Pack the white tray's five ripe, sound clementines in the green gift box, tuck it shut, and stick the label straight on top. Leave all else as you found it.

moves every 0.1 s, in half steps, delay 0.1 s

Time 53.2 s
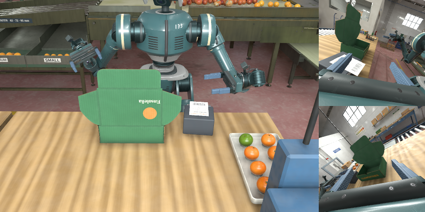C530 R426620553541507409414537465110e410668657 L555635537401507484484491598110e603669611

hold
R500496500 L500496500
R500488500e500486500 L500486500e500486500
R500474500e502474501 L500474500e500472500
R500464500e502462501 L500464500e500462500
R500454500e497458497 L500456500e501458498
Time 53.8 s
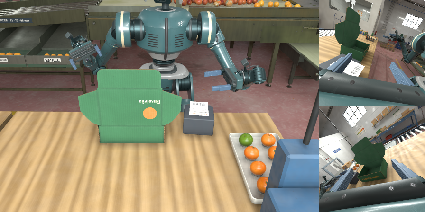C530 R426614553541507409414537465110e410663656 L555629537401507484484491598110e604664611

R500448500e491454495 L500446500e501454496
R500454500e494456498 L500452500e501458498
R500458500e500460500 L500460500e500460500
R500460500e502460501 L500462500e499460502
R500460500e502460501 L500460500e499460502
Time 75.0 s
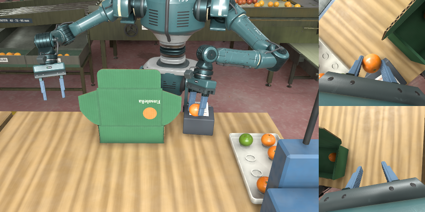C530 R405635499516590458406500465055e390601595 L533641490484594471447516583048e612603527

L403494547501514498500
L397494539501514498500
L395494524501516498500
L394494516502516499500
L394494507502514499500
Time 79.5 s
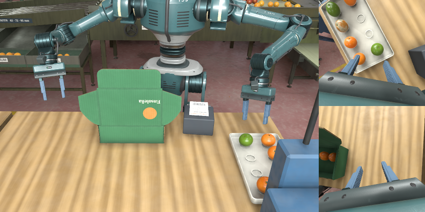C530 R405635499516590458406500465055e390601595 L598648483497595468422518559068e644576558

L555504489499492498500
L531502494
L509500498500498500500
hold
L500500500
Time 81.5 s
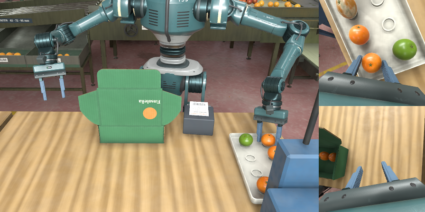C530 R405635499516590458406500465055e390601595 L607667479499594467419519556056e642585556

hold
L500500500500500500497
hold
L500500500500500500497
hold
L500494500
L499470502500500500497
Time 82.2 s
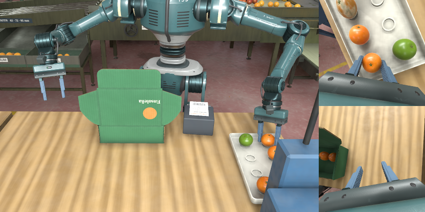C530 R405635499516590458406500465055e390601595 L607667479499595467419518556049e642584556

L501438504
L502416509
L500408508
L500422506
L501444504
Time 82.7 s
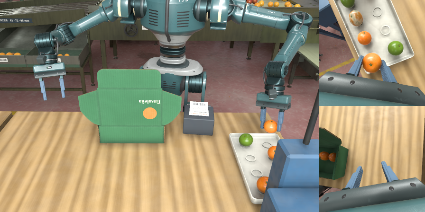C530 R405635499516590458406500465055e390601595 L607648480499594467419519556048e645573560

L501472502
L500490500
hold
hold
L469498508500504500500
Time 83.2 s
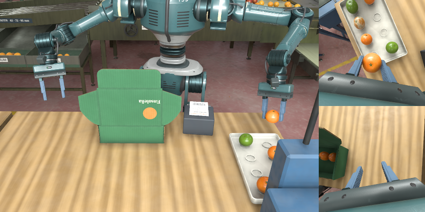C530 R405635499516590458406500465055e390601595 L607642481499594467419518556048e646572561

L435498515500510500500
L411496521502512499500
L400496522502512499500e483540464
L395496524502514499500
L395494524502514501500
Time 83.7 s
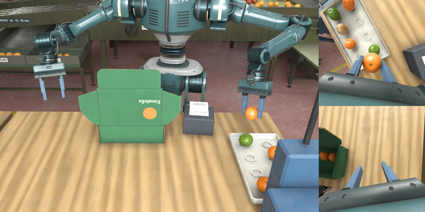C530 R405635499516590458406500465055e390601595 L584642487496595469426518565048e642581553

L395496524502514501500
L395496524500514500500
L396494522500514500500
L396496521502514499500
L393496519502516499500
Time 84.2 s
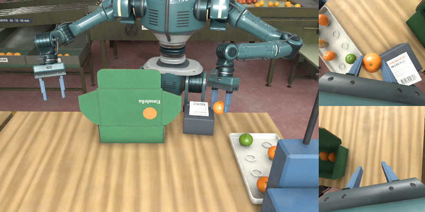C530 R405635499516590458406500465055e390601595 L555641493493595471436517575048e627597538

L396496516502514501500
L396494514502514501500
L395494512502514501500
L394494507502514501500
L395494505502514501500
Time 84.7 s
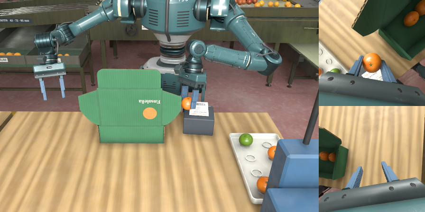C530 R405635499516590458406500465055e390601595 L525639497489596475446516583048e603606523

L393494505500514500500
L393498505501514498500
L396512500502514501500
L408530495502514501500
L439560489
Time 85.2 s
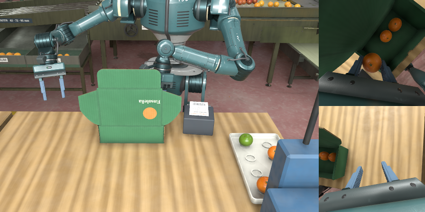C530 R405635499516590458406500465055e390601595 L497642498487597478458515590048e576607517

L469586483499504502500
L490596483
L499590483
L503570488
L504548495500500500511
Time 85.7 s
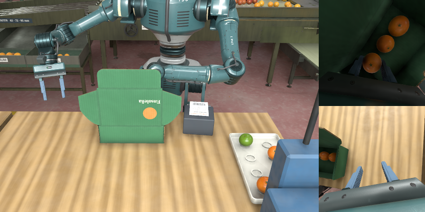C530 R405635499516590458406500465055e390601595 L493665493486597478460515590048e573614521

L502524499
hold
hold
L502494501
L500466506
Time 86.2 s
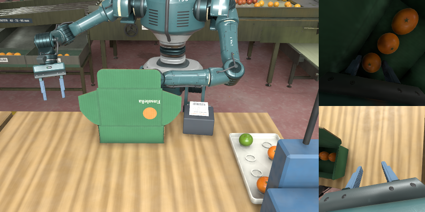C530 R405635499516590458406500465055e390601595 L493667493486597478460515590059e573615522

L499434510
L500410515
L507400519500498500509
L533412522499494502500
L563438520498490501500
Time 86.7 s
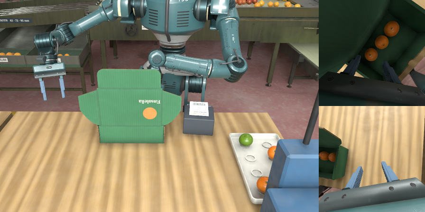C530 R405635499516590458406500465055e390601595 L496645498486596477458515589068e576608517

L588474512497488503500
L603508502496484505500
L605520482496482505500
L599518459498482506500
L592514441496484505500
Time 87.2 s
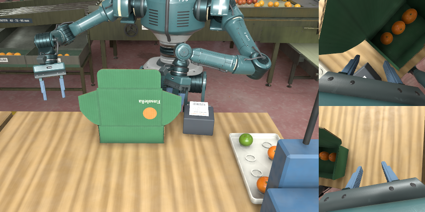C530 R405635499516590458406500465055e390601595 L522644495485595472444516582068e602607524

L584510430497484503500
L580508425497484503500
L580506423496484505500
L580506423496484505500
L580508425495484505500
